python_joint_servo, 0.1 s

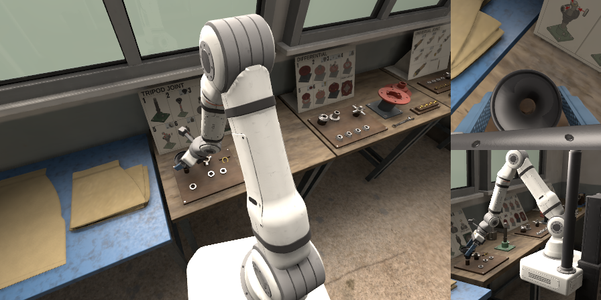R joints -14 33 129 118 27 26, 526 210 916, 36 50 -79, 81 -59 0, 83. Torso joints 548. Camera -1 136 1575, 63 -12 -76, -19 -98 0
arm.servo_j([-0.250, 0.577, 2.257, 2.068, 0.463, 0.453])
arm.gripper.move(0.083)
torso.move(0.548)

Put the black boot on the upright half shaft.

arm.servo_j([-0.185, 0.464, 2.284, 1.921, 0.457, 0.612])
arm.gripper.move(0.073)
